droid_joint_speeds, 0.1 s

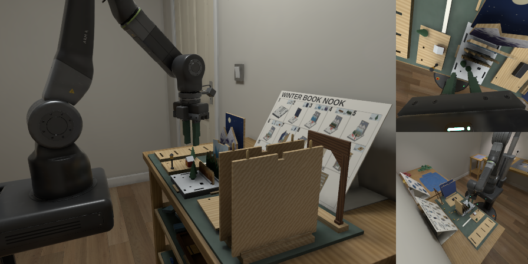R joints -11 26 108 0 46 -13, 431 3 141, 0 0 -100, 40 -91 0, 27. Torso joints 483. Base. Camera 143 -770 377, 36 90 -24, 92 -38 -3

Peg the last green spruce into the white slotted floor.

[-0.48, 0.27, -0.25, -0.02, -0.02, 1.15, 0.70, 0.001, 0.000, 0.000, 0.00]
